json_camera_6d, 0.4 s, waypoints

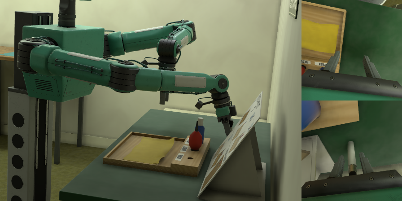R 304 137 1921, 26 96 12, 23 -19 96, 40. L 54 -2 2028, -7 98 20, 23 -18 96, 60. Base. Camera 580, 7 -98 -21
{"right": {"position": [0.304, 0.137, 1.921], "rotation": [-0.938, 0.223, 0.266, 0.227, -0.186, 0.956], "gripper": 0.040}, "left": {"position": [0.054, -0.002, 2.028], "rotation": [-0.971, -0.112, 0.213, 0.230, -0.181, 0.956], "gripper": 0.060}, "base": [0.000, 0.000, 0.000]}

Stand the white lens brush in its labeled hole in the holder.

{"right": {"position": [0.304, 0.137, 1.921], "rotation": [-0.935, 0.226, 0.274, 0.235, -0.185, 0.954], "gripper": 0.015}, "left": {"position": [0.054, -0.002, 2.028], "rotation": [-0.972, -0.109, 0.206, 0.224, -0.187, 0.957], "gripper": 0.060}, "base": [0.000, 0.000, 0.000]}
